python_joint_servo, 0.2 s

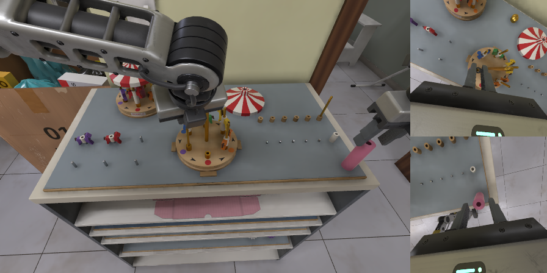R joints 112 83 -113 119 -94 80 35, 387 -362 115, 18 0 -98, 2 -100 0, 44. L joints 103 16 -100 112 -109 91 113, 432 30 145, 48 14 -87, 28 -96 0, 12. Torso joints 440. Base. Head -2 48. Camera 119 -2 431, 67 -2 -74, -3 -100 0
right.servo_j([1.963, 1.441, -1.968, 2.079, -1.635, 1.396, 0.618])
right.gripper.move(0.044)
left.servo_j([1.800, 0.277, -1.749, 1.963, -1.894, 1.585, 1.976])
left.gripper.move(0.012)
torso.move(0.440)
base.move(0.000, 0.000, 0.000)
head.move(-0.027, 0.838)

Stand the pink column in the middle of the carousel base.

right.servo_j([1.935, 1.442, -1.980, 2.082, -1.658, 1.362, 0.625])
left.servo_j([1.787, 0.272, -1.760, 1.963, -1.912, 1.578, 1.985])
left.gripper.move(0.000)
head.move(-0.029, 0.838)
